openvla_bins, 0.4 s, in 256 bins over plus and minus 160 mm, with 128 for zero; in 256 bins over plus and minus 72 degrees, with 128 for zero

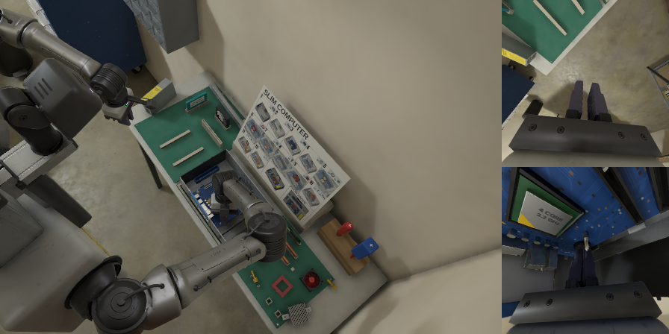R -98 193 1255, -8 83 56, 100 4 8, 0. L -394 -153 1078, -7 44 89, -28 85 -44, 12. Base. Camera 1254, 8 -44 -90

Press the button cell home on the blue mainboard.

128 130 127 128 128 128 14 128 128 128 128 128 128 32 128 128 128
